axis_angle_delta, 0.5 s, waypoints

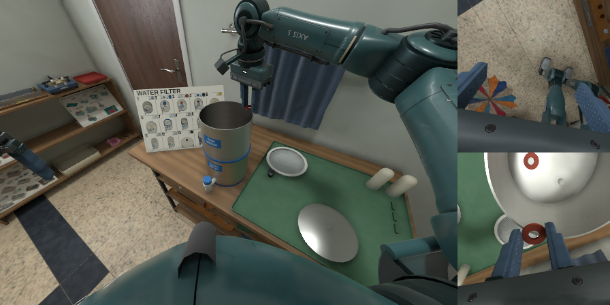R 546 -138 329, 5 -9 -99, 82 57 0, 29. L 351 399 304, 1 1 -100, 18 -98 0, 110. Base. Head -8 45. Camera 110 -11 563, 70 -10 -70, -14 -99 0

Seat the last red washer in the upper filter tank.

right position: 4.3 4.5 -8.5; rotation: -0.01 -0.04 1.00 14.0; gripper: 0.0
left position: 0.0 0.0 0.0; rotation: -1.00 0.01 -0.03 0.1
base: 0.0 0.0 0.0
head: 0.1 0.0
